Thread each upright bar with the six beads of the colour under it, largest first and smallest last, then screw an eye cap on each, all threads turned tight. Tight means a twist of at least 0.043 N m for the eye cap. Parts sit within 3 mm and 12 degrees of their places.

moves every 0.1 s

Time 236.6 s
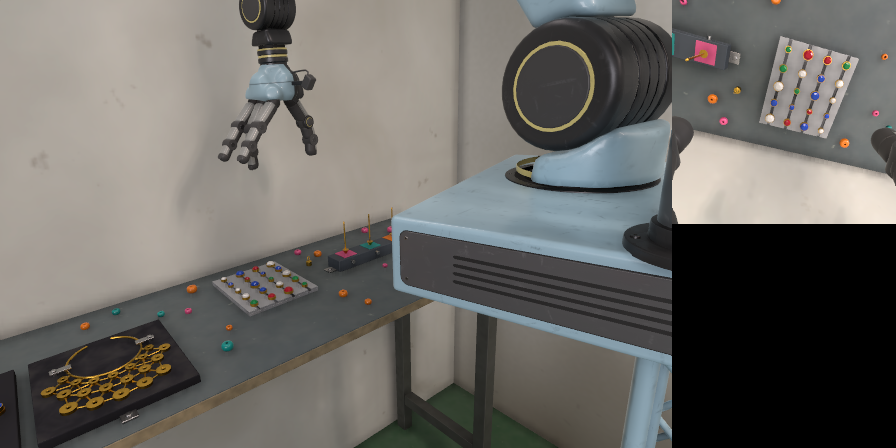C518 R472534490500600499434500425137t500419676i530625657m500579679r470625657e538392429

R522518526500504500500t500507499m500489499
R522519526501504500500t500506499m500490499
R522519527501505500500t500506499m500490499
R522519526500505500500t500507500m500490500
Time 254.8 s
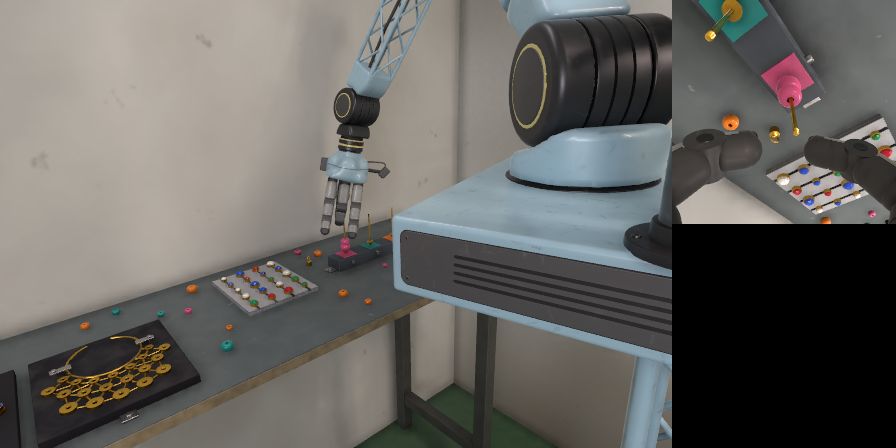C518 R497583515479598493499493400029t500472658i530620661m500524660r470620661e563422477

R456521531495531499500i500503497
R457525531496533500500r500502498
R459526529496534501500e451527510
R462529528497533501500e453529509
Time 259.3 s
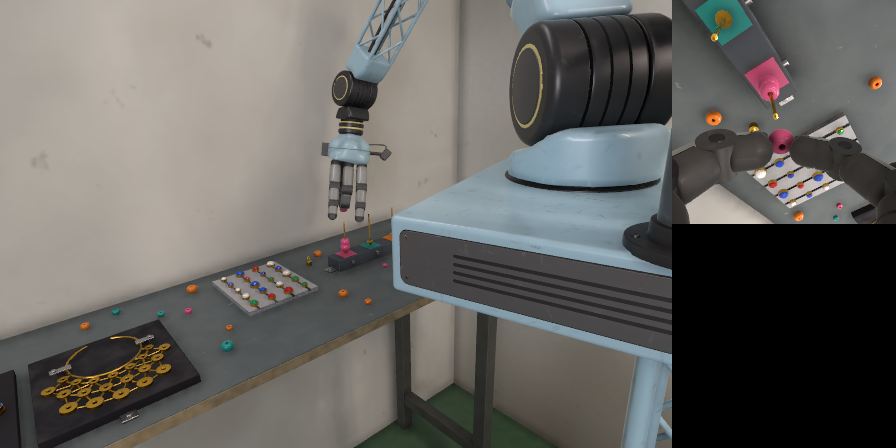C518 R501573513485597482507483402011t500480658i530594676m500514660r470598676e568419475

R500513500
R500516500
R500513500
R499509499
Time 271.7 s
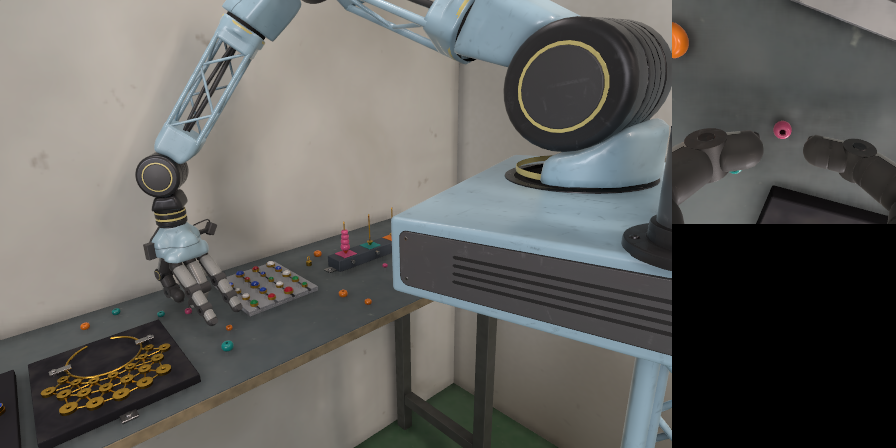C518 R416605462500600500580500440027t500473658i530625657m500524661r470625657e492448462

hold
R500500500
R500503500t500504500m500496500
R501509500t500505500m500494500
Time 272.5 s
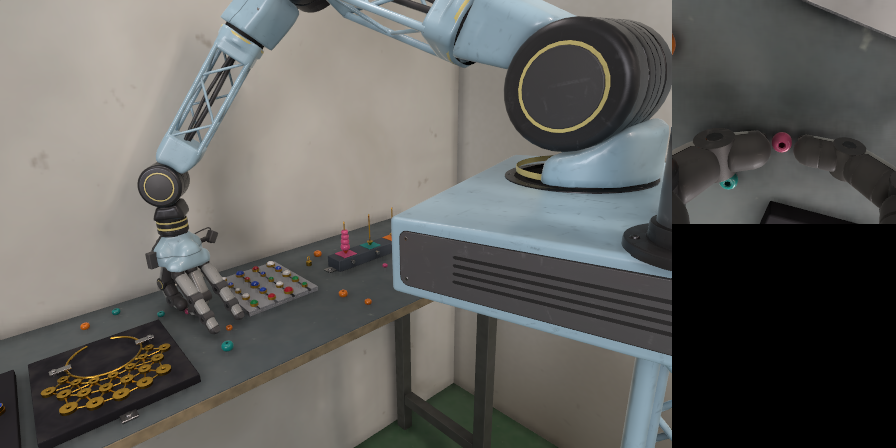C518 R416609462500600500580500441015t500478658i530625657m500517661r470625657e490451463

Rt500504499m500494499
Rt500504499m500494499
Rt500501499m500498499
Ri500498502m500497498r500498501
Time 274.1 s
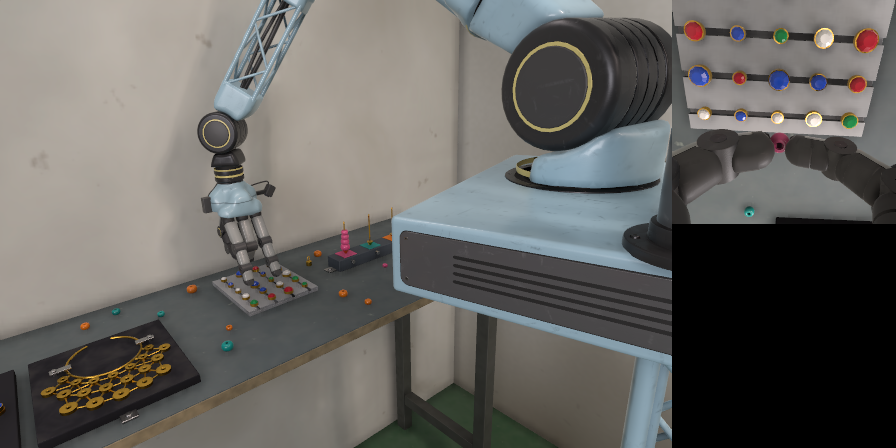C518 R445587480500600500558500418007t500481658i530602674m500511660r470599674e516427465

R549481526500515500500r500496502
R551481528499516499500
R550482527499516499500
R549483527500515500500
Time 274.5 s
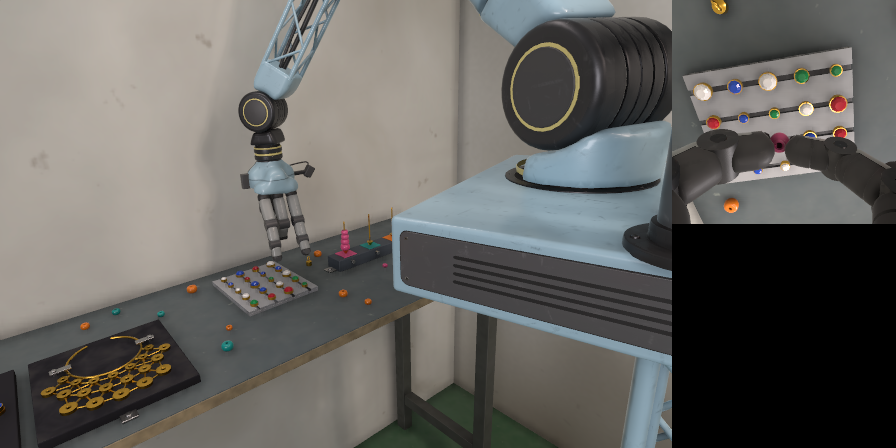C518 R465580492500600500538500408007t500481658i530602674m500511660r470595676e531419466

R550485527500515500500
R551485528500515499500
R551486528500514499500
R550489527500513499500
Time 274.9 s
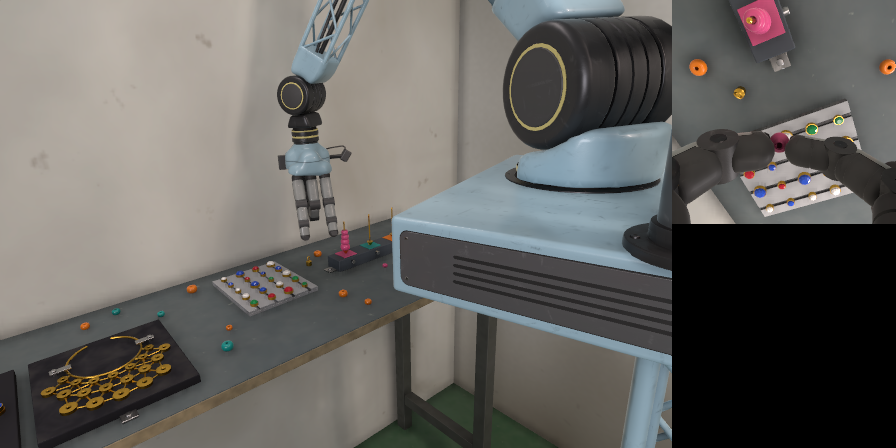C518 R484574503500600500519500402007t500481658i530602674m500511660r470595676e545413465

R544492524500510500500
R535497519500508500500
R523502513500505500500
R514505508500503499500
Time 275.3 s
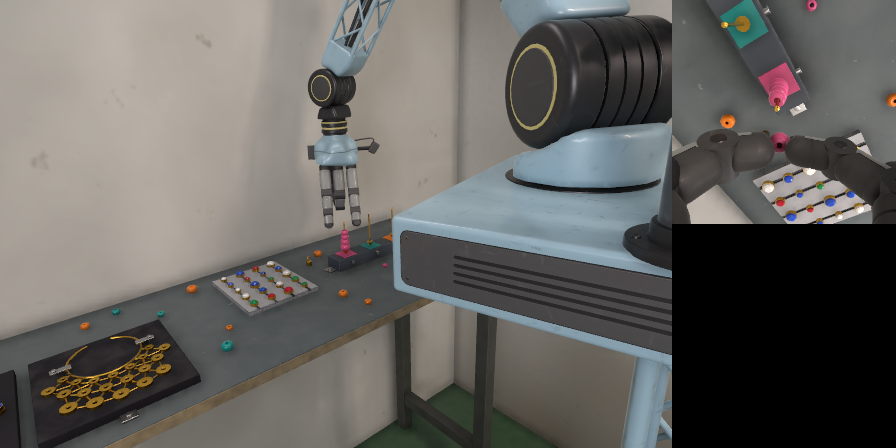C518 R499572512499600500507500400007t500481658i530602674m500511660r470595676e554412466

R506504504
hold
hold
hold
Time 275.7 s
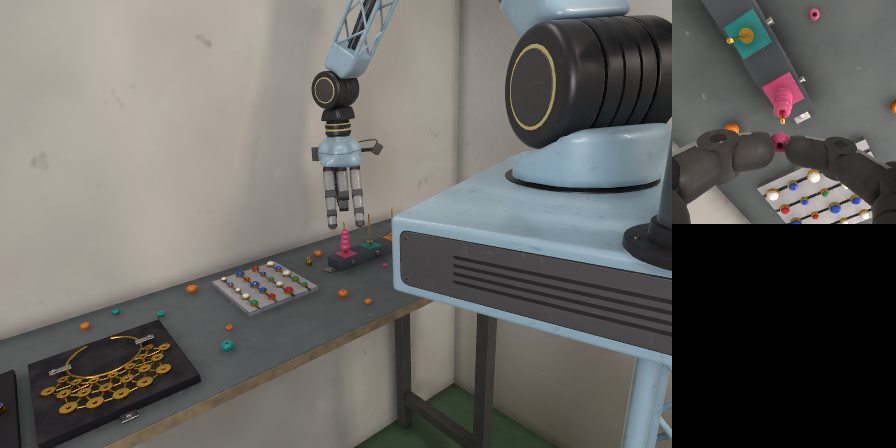C518 R500573513500600500506500400007t500481658i530602674m500511660r470595676e554412467

hold
R500509499
R500516498
R500519499
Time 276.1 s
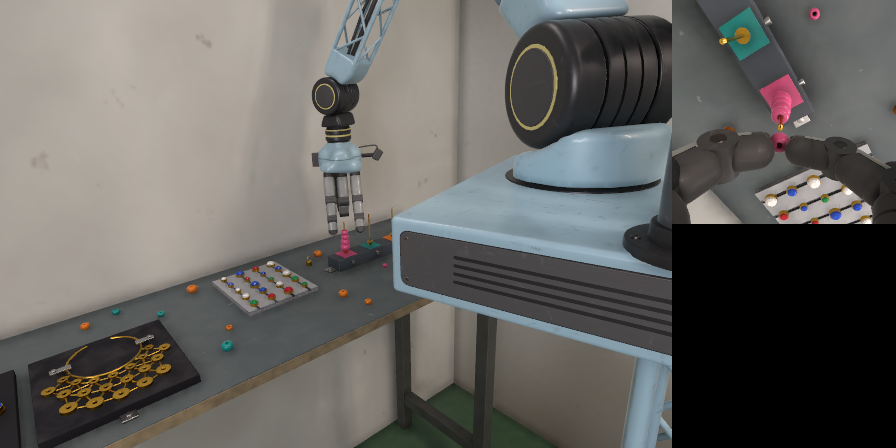C518 R500577513500600500506500400007t500481658i530602674m500511660r470595676e553414468

R500513500
R500509500
R499506500
R500505500
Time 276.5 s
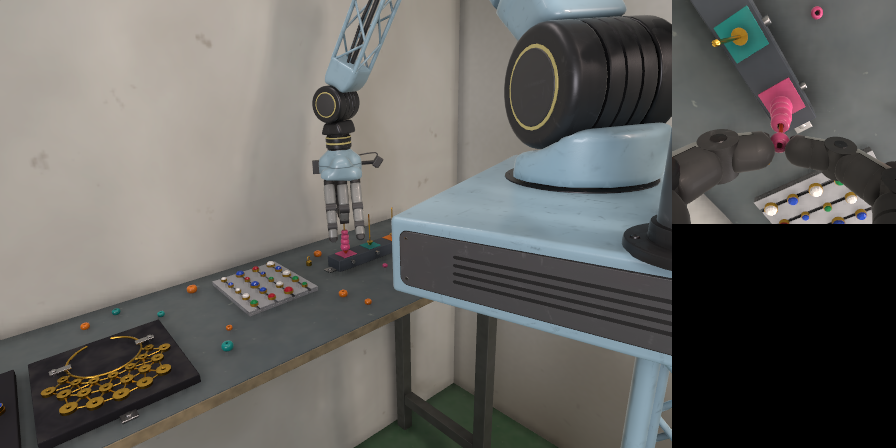C518 R500581513500600500506500400007t500481658i530602674m500511660r470595676e551416471

R500506500
R501510500
R500512500
R500509500
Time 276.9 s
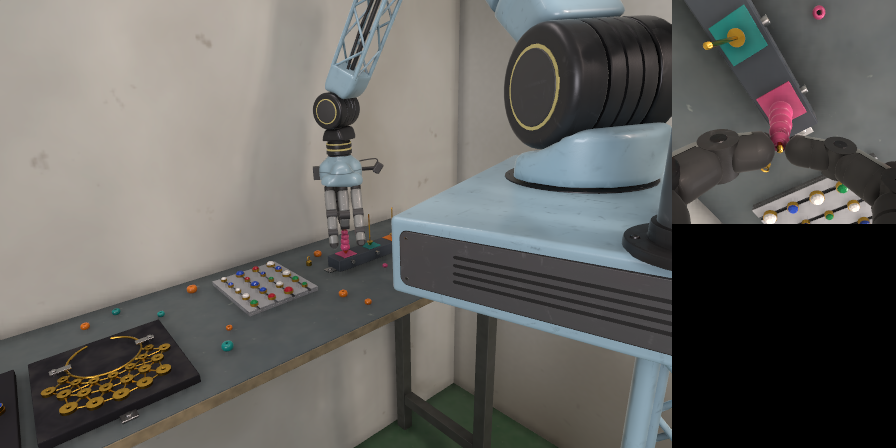C518 R500585513500600500506500400007t500481658i530602674m500511660r470595676e550418472

hold
hold
hold
hold
R500501500t500502499i500503498m500497499
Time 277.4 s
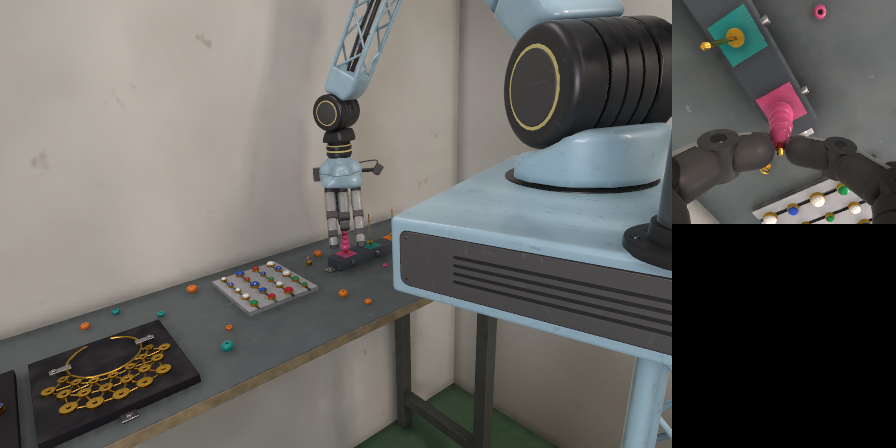C518 R500585513500600500506500400007t500481658i530602674m500511660r470595676e549419473

Rt500499500i500501500m500499500
R500500500m500501500
R500497500
R500490499500501500500t500498500m500502500
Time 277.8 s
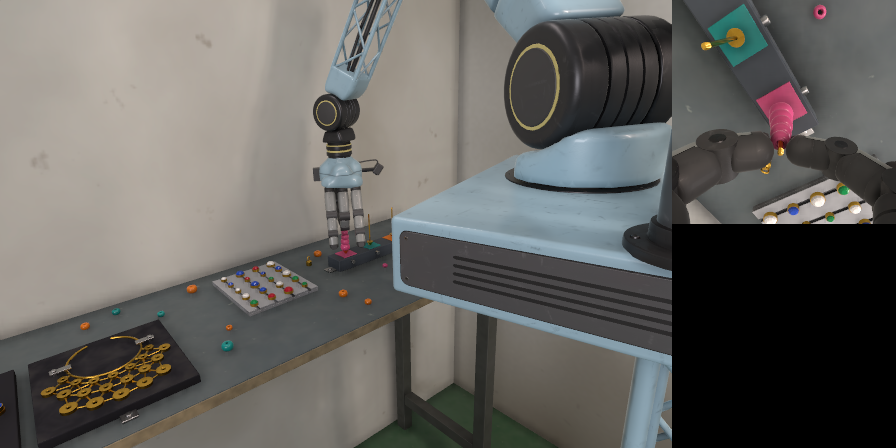C518 R500585513500600500506500400008t500480658i530602674m500512660r470595676e549419473

R504485498500504500500t500496500i500509494m500507500r500512494
R519485494500513500500t500493500i500513491m500510500r500517491
R537492489500524500500i500516488m500510500r500517490
R545507486500532501500t500497500i500512491m500506500r500515489e504488489
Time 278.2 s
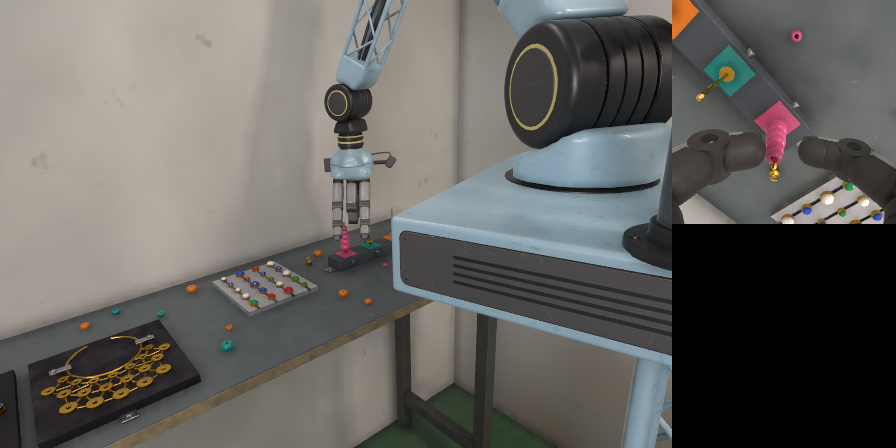C518 R510580510500600500483500401023t500475658i530616664m500521660r470611668e553413468

R542522486500534501500i500510492r500513490
R533537489499529500500i500507494r500511491
R524544492499521499500r500507494
R515542495500512499500r500504497
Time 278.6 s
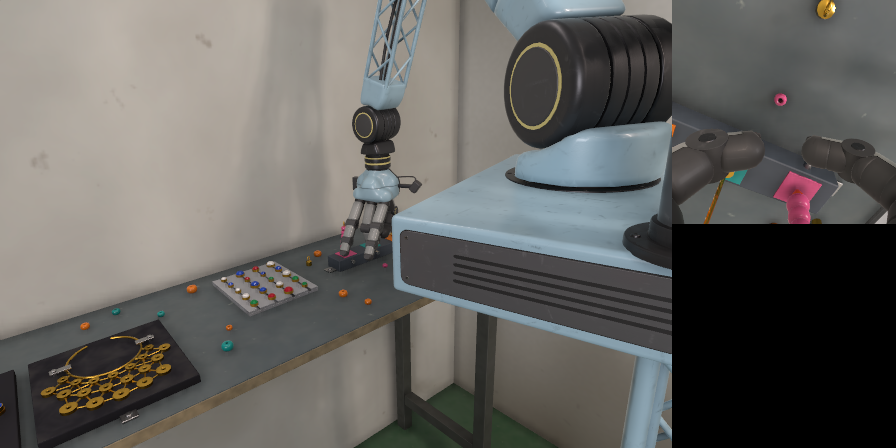C518 R522595506500600500449500414025t500474658i530624658m500523660r470623658e550417471

R507535497
R503525499
R501517500
R500508500
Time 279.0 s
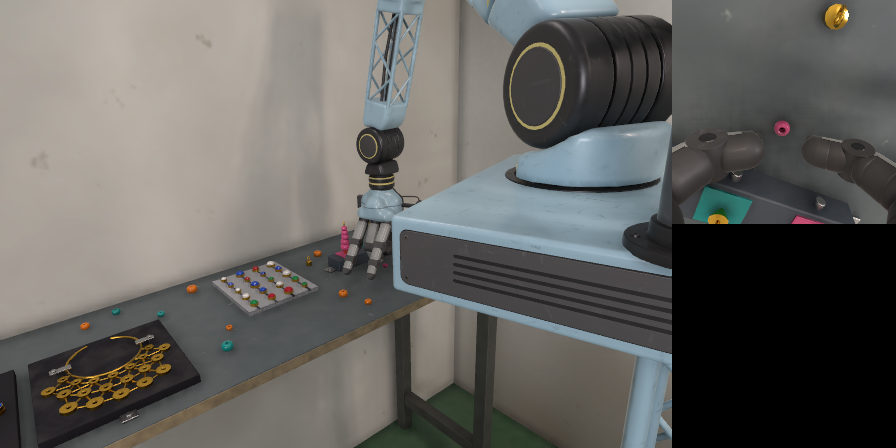C518 R524604506500600500447500415025t500474658i530624657m500523660r470625657e545425477

hold
hold
hold
hold
R500506501t500504500m500497500
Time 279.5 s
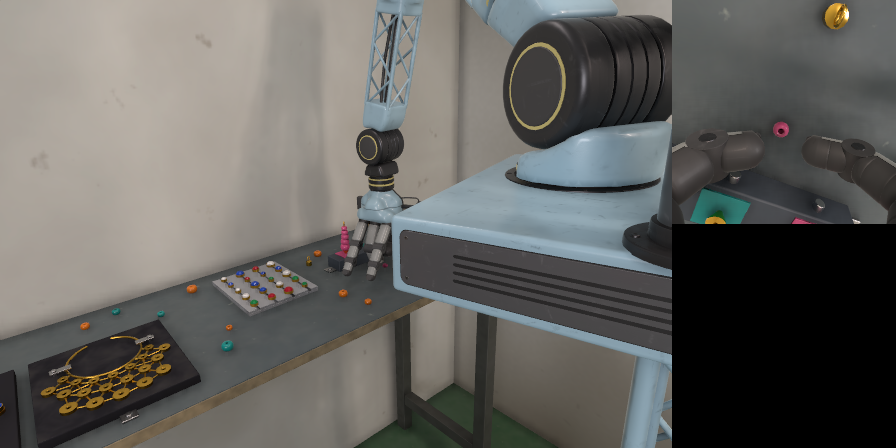C518 R524605506500600500447500415025t500474658i530624657m500523660r470625657e544425477

R501512501t500505500m500495500
R501514500t500505500
R500510499t500504500m500495500
Rt500503500m500495500
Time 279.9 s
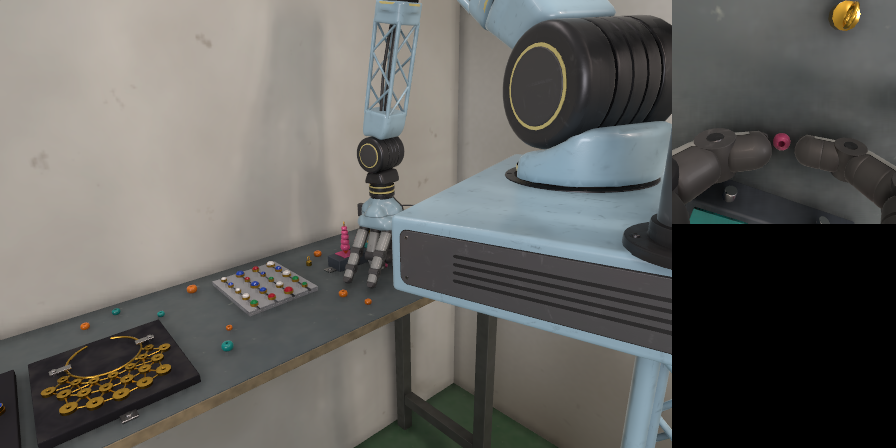C518 R524609506500600500447500415014t500479658i530624657m500517660r470625657e543429479

R500501500t500503500m500495500
Rt500504500m500495500
Rt500504500m500495500
Rt500504500m500495500
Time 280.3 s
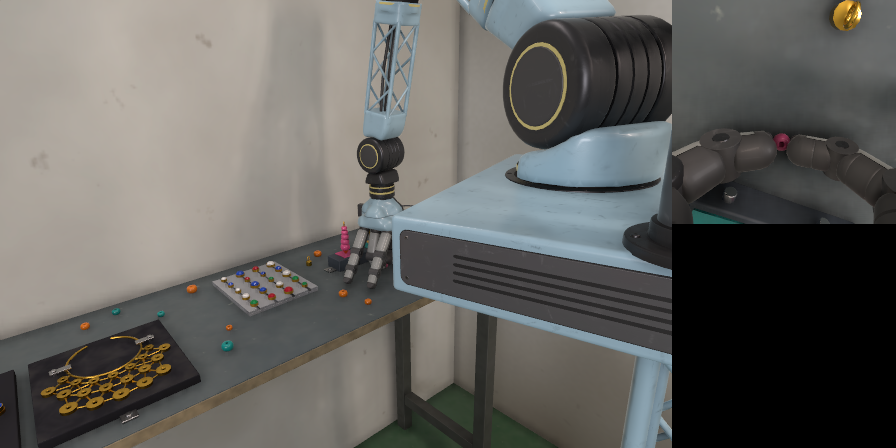C518 R524609506500600500447500415006t500483658i530624657m500512660r470625657e543429479

Rt500500499m500499499
Rt500501498i500498502m500497497r500499501
R500496500t500502498i500493506m500495497r500495504
R500487500500499501500r500492507
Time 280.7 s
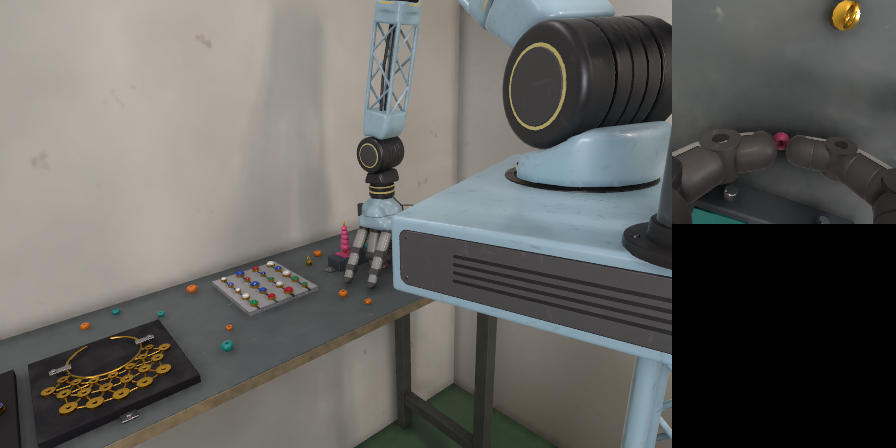C518 R524608506500600500447500415006t500482658i530621660m500511660r470622660e543429479

R498472501500494501500t500504498i500492506m500494497r500492507
R496456502500487500500i500492506r500492506
R489447504500480499500i500492506m500494497r500492506
R482446506500477500500i500492505r500493505e522469474
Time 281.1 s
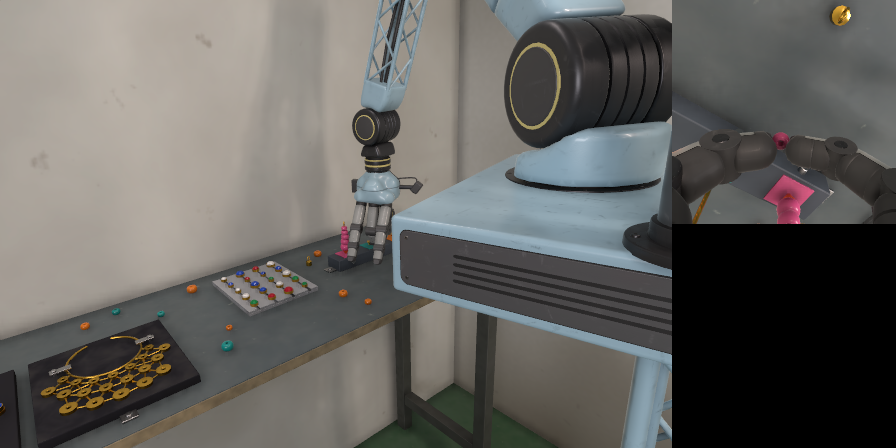C518 R521591507500600501465501406006t500482658i530612667m500511660r470612667e551418472

R475450509499476500500i500492505r500492505
R467456512499476500500i500492505
R463465512500478500500i500492505r500495503
R464477511500483500500i500492504r500495503
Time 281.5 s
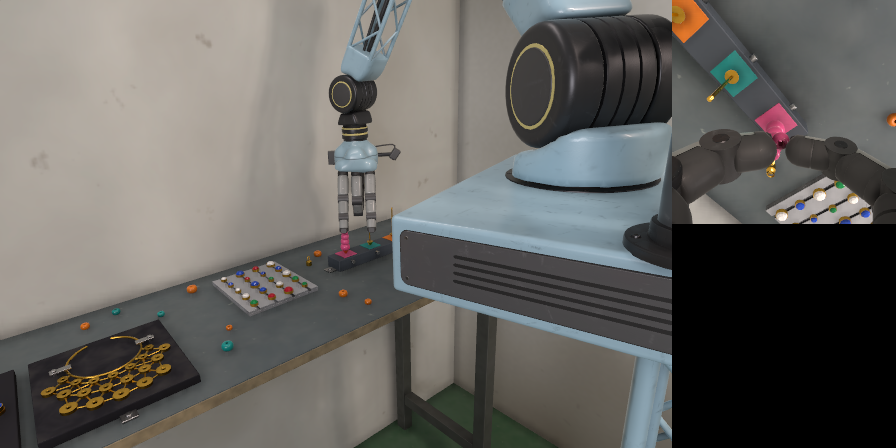C518 R508575511500600500496500400006t500482658i530602673m500511660r470605672e556410465

R471488509500488500500
R480497507500493500500
R488501504500496500500i500496502r500498501
hold
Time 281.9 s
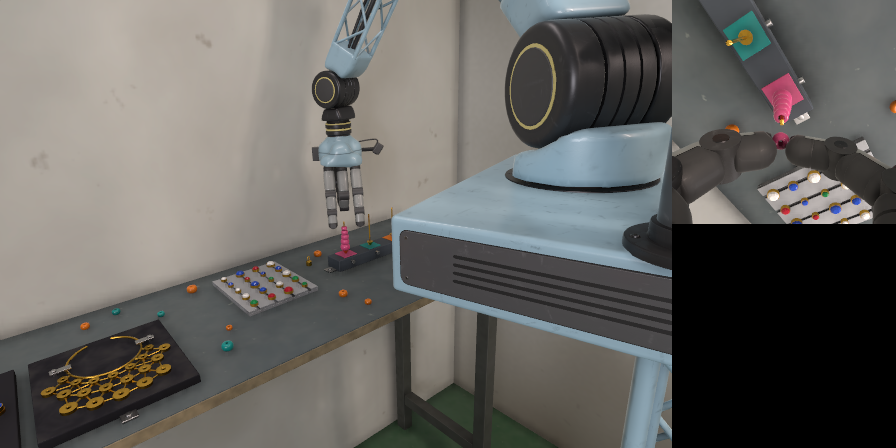C518 R500573513500600500506500400006t500482658i530597675m500511660r470601674e554412466

hold
R501500500500500501500
Rr500499500
hold
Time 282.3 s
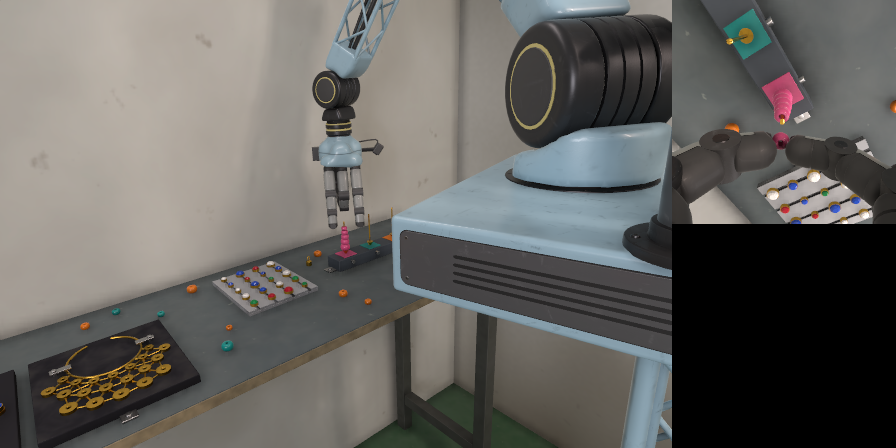C518 R501573513500600500506500400006t500482658i530595677m500511660r470600674e554412467

R499502500r500498501
R499509500r500497501
R499516500
R499517500
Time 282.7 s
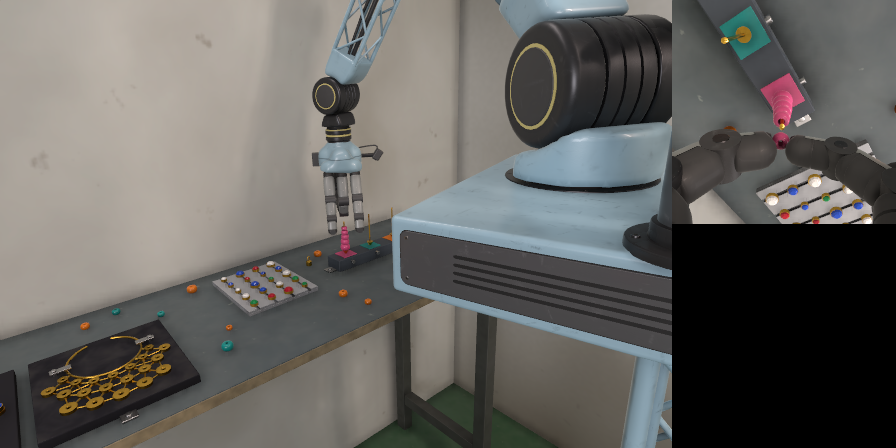C518 R500577513500600500506500400006t500482658i530595677m500511660r470597676e553414469

R500513500r500498501
R500509499
R500507499
R500506500
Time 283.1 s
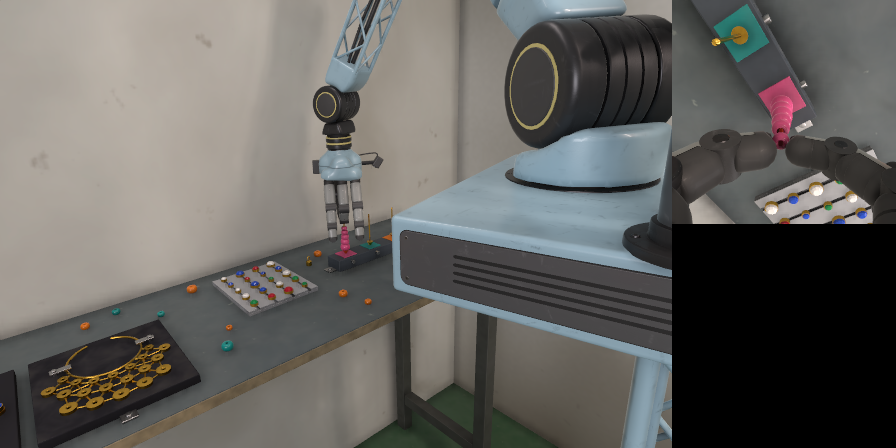C518 R500581513500600500506500400006t500482658i530595677m500511660r470595676e551416471

R500505500
R500504500
R500504500
hold
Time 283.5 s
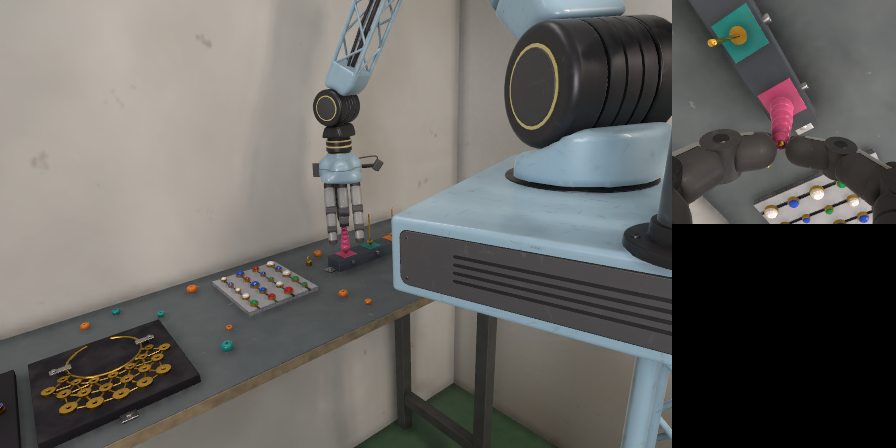C518 R500583513500600500506500400006t500482658i530595677m500511660r470595676e551417472

hold
hold
R500501500t500503499m500495498
Rt500501499m500498499
R500500500t500499500m500501500
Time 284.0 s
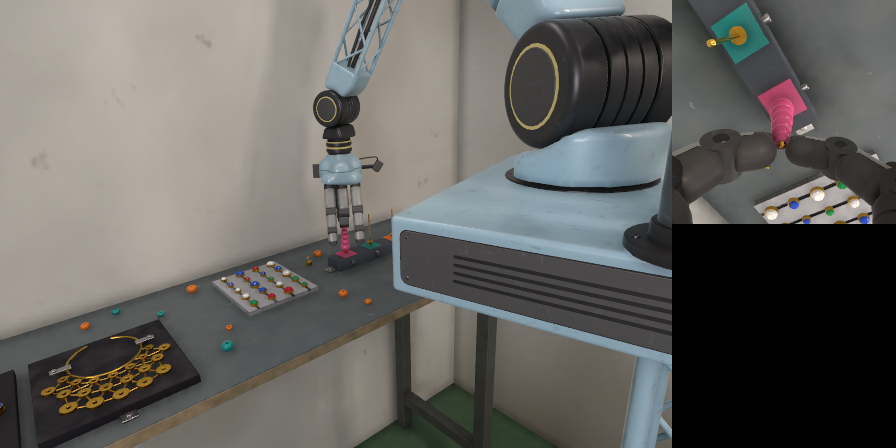C518 R500583513500600500506500400006t500482658i530595677m500511660r470595676e550418472

R500496500
R501490500t500498500m500502500
R504485499t500497500i500511494m500505500r500511494
R520484497t500494500i500517491m500508500r500517491
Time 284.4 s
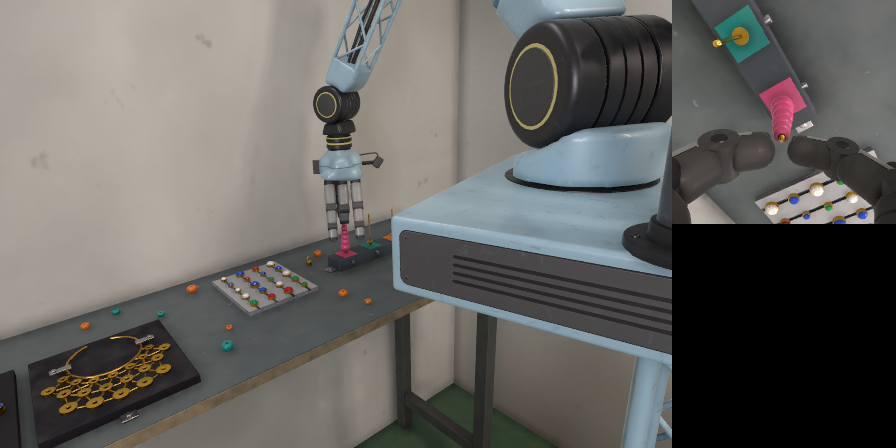C518 R501580513500600500506500400009t500481658i530596676m500513660r470597676e552416470

R538486495t500491500i500517490m500511500r500520487
R551495494t500489500i500516489m500512500r500516489
R554503494t500492500i500514490m500509500r500513490
R553511494t500496500i500511491r500509493
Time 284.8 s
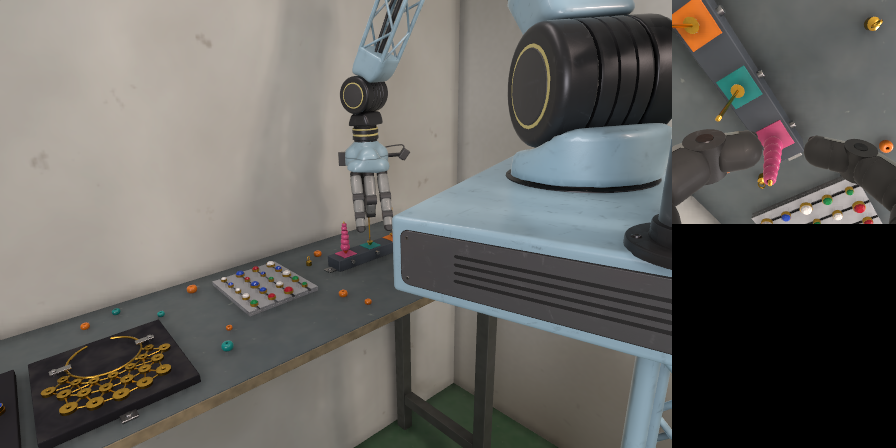C518 R518577511499600500506500400031t500471658i530617663m500526660r470618662e563411467

R553513494i500507494r500506495
R552515493
R551518494
R550521494i500501499r500501499
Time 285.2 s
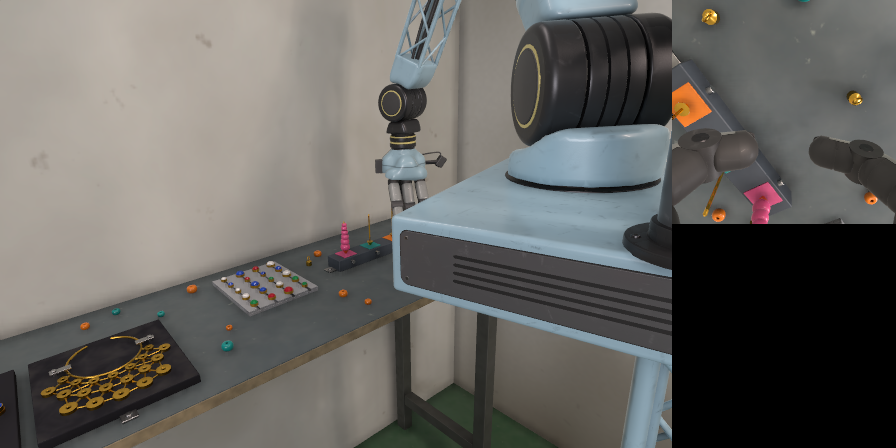C518 R539583510499600500506500400035t500470658i530624657m500528660r470624657e574412468

R549523494
R547527494
R543529495
R534530496
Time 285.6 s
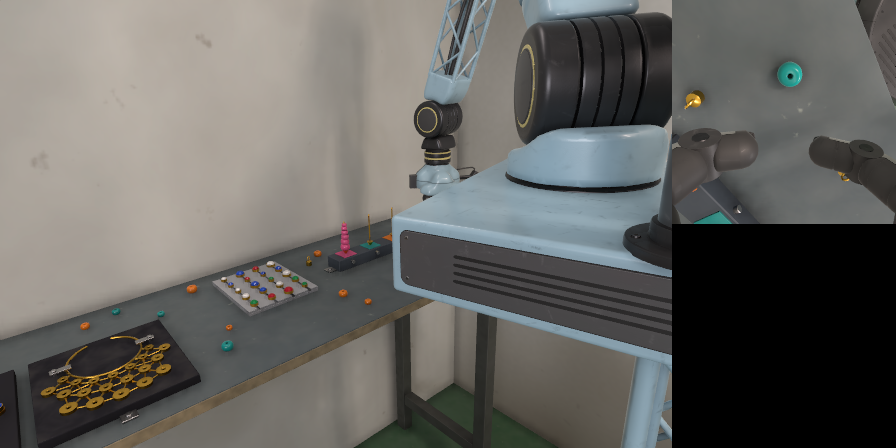C518 R558594508499600500506500400035t500470658i530624657m500528660r470624657e583417473

R524527497
R512521498
R505515499
R502508500
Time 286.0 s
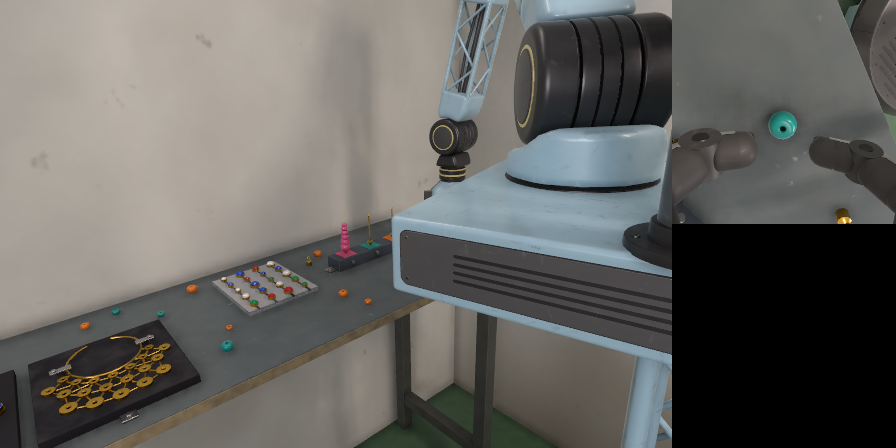C518 R565603508499600500506500400035t500470658i530624657m500528660r470624657e584423478

hold
hold
hold
R499506500500500499500t500504500m500497500
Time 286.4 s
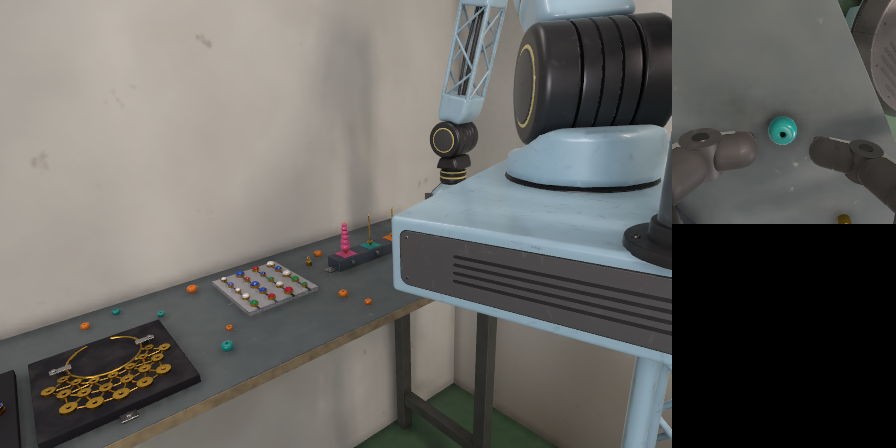C518 R565604508499600500506500400035t500470658i530624657m500528660r470624657e583424479

R500512500t500505500m500495500
R500514500t500505500
R500509500m500495500
R500504499t500503500m500495500
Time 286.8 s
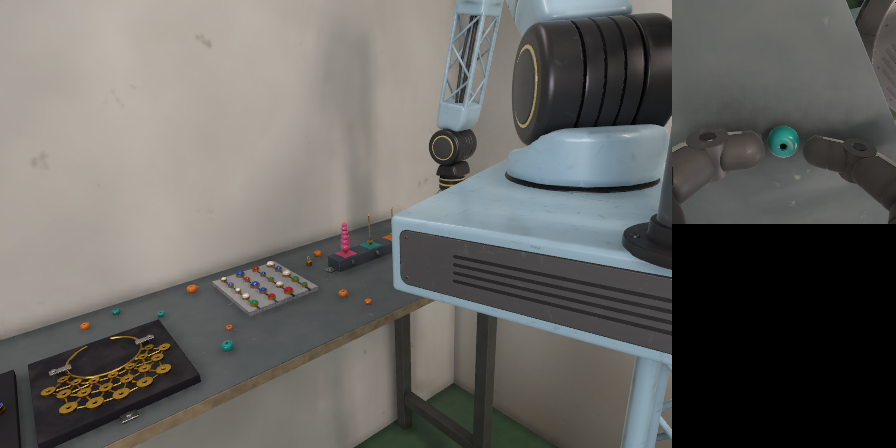C518 R565608508500600500506500400025t500474658i530624657m500523660r470624657e580427481

Rm500495500
Rt500503500m500495500
Rt500504500m500495500
Rt500504500m500495500
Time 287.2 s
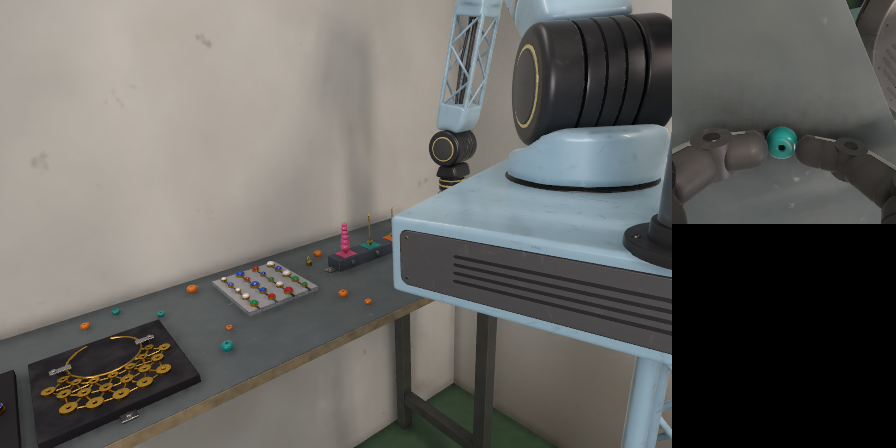C518 R565608508500600500506500400018t500476658i530624657m500518660r470624657e579427482

Rt500500499m500499499
Rt500501498i500496503m500496497r500496504
R500496500t500502497i500493506m500495496r500493506
R499488501i500492506r500493506
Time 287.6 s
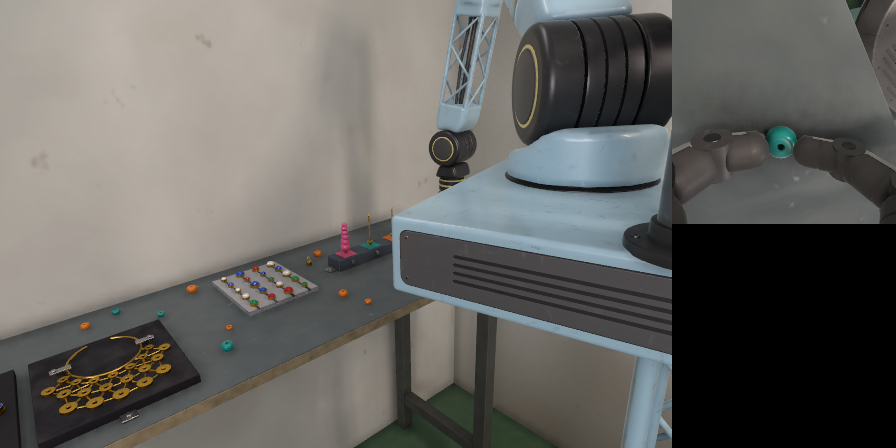C518 R565608508500600500506500400015t500477657i530621659m500516659r470622660e579427481

R491478504t500504499i500492506m500495499r500492506
R478470509i500492506r500492506
R467466513i500492505r500492506e491479483
R462466515i500492505m500494498r500492505e487481485
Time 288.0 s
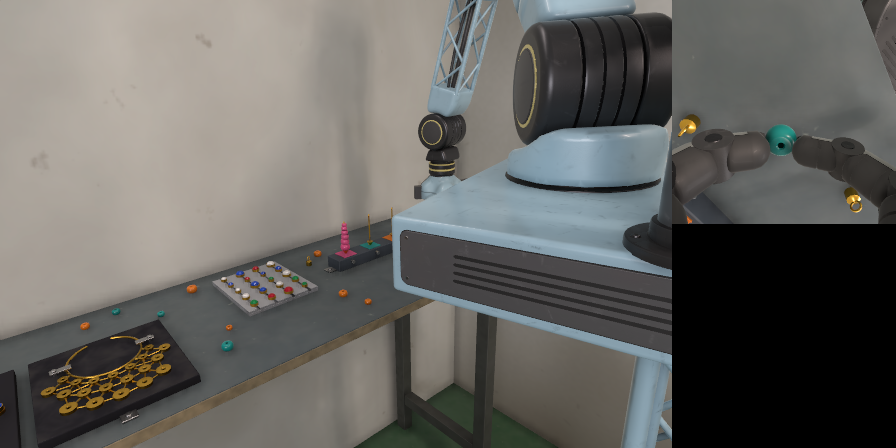C518 R558597510500600500506500400015t500478658i530612666m500516660r470612667e579420475

R460467515t500504498i500492505r500492505e488485487
R460469516i500493504r500492505e490488489
R460470516i500493504r500492505e489490491
R459471516i500493504r500493504e488492493
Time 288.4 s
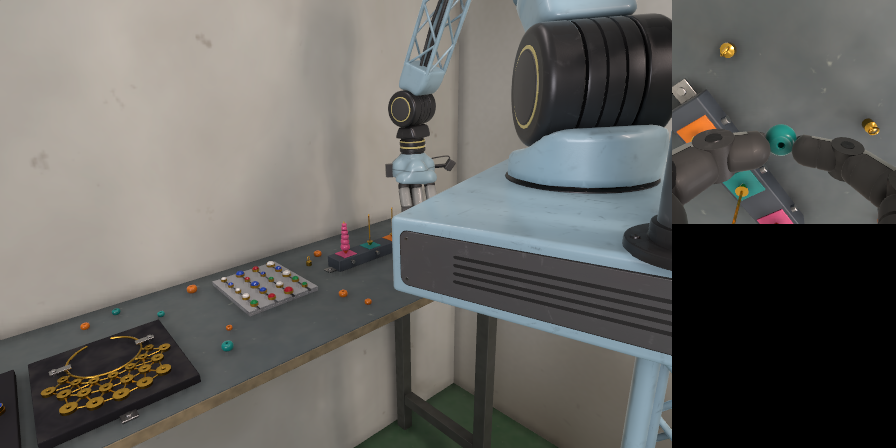C518 R543586515501600500506500400015t500478658i530604671m500516660r470604672e574414470

R457472517e487494495
R457474518i500495503m500493497
R460478516i500495503r500498500
R466484513
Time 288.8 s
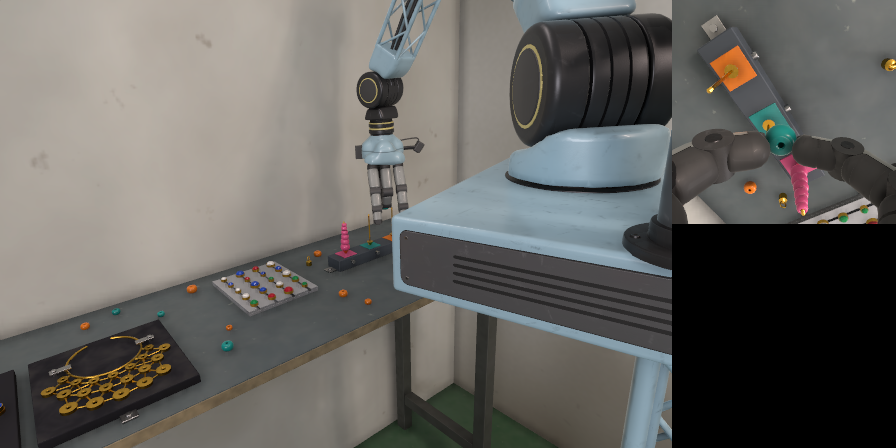C518 R524574522501600500506500400015t500478658i530597675m500516660r470598675e569412469

R475493510r500498501
R483501507i500499500r500497501
R491504504
hold
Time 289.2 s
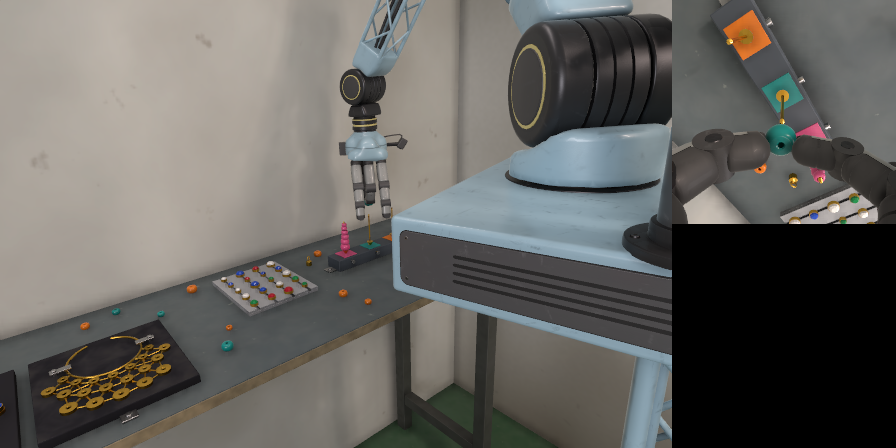C518 R516573525501600500506500400015t500478658i530594676m500516661r470595676e565414470

hold
hold
R500506500500500502500
R500512499499500504500
